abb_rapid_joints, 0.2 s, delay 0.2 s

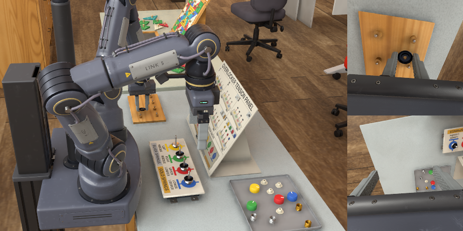R joints -50 -16 -38 90 -31 106 6, 300 -350 1269, 0 0 -100, 0 100 0, 110. L joints 37 18 -26 123 -6 23 42, 215 472 899, 0 0 -100, -99 -11 0, 29. Torso joints 577. Base. Camera 118 -1280 1839, 12 87 -49, 99 -12 1
T_ROB_R: MoveAbsJ [-50.1,-16.0,-38.2,89.9,-30.6,105.6,5.7], vmax, fine, tool0;
T_ROB_R: g_MoveTo 110.0;
T_ROB_L: MoveAbsJ [36.6,17.8,-25.6,123.1,-6.1,23.3,41.8], vmax, fine, tool0;
T_ROB_L: g_MoveTo 29.1;
Set_torso [577.4];
Set_base [0.0,0.0,0.0];

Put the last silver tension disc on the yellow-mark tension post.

T_ROB_L: MoveAbsJ [18.7,7.4,-27.0,131.2,-22.4,29.6,53.4], vmax, fine, tool0;
T_ROB_L: g_MoveTo 21.1;
